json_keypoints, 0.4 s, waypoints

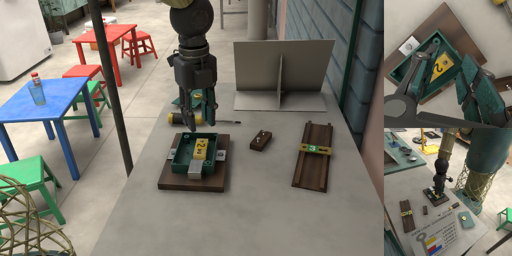R 690 -26 894, -1 0 -100, 95 32 -1, 37. Camera 638 -699 1276, 4 85 -52, 99 -10 -8
{"arm": {"points": [690.9, -25.8, 1013.9, 663.4, -34.9, 894.1, 716.9, -16.7, 893.7]}}

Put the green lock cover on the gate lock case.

{"arm": {"points": [696.9, 31.9, 1013.7, 681.9, 7.1, 893.8, 709.6, 56.8, 893.6]}}
